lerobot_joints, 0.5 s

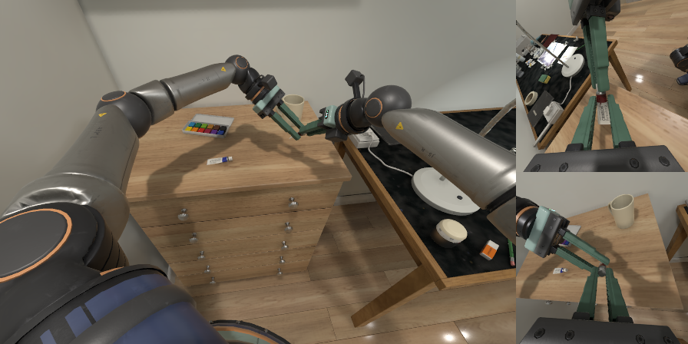R joints 91 -12 -88 48 -82 44 21, 562 240 146, 29 69 -66, 64 -65 -40, 13. L joints 82 55 -80 65 -48 71 -101, 570 268 127, 23 -74 -63, -92 4 -39, 20. Torso joints 317. Camera 104 50 479, 55 43 -71, 61 -79 0
{"right_j1.pos": 90.9, "right_j2.pos": -11.7, "right_j3.pos": -88.3, "right_j4.pos": 47.9, "right_j5.pos": -82.0, "right_j6.pos": 43.9, "right_j7.pos": 21.0, "right_grip.pos": 17, "left_j1.pos": 82.5, "left_j2.pos": 55.2, "left_j3.pos": -79.9, "left_j4.pos": 64.8, "left_j5.pos": -47.8, "left_j6.pos": 70.9, "left_j7.pos": -101.3, "left_grip.pos": 25, "t1.pos": 317.3}

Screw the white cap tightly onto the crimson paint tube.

{"right_j1.pos": 93.6, "right_j2.pos": -11.6, "right_j3.pos": -93.5, "right_j4.pos": 48.1, "right_j5.pos": -75.8, "right_j6.pos": 41.3, "right_j7.pos": 83.7, "right_grip.pos": 15, "left_j1.pos": 82.6, "left_j2.pos": 55.3, "left_j3.pos": -79.9, "left_j4.pos": 64.8, "left_j5.pos": -47.8, "left_j6.pos": 71.0, "left_j7.pos": -101.3, "left_grip.pos": 23, "t1.pos": 316.1}
